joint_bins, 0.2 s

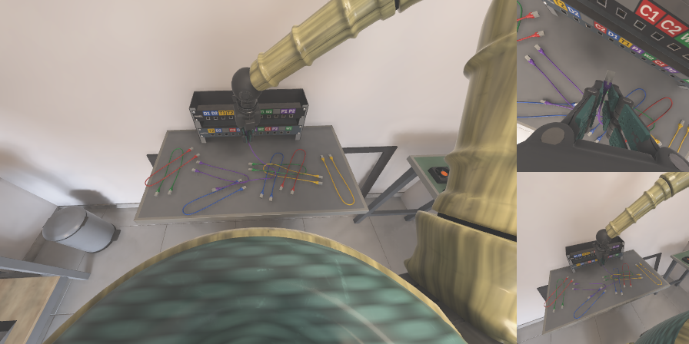R joints 132 18 45 117 -75 -45 71, 661 14 185, 22 5 -98, 20 -98 -1, 11. Torso joints 734. Base. Head -3 54. Camera 123 -4 673, 59 -3 -81, -5 -100 0

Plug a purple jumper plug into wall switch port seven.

119 118 112 123 111 140 170 0 128 128 128 128 128 128
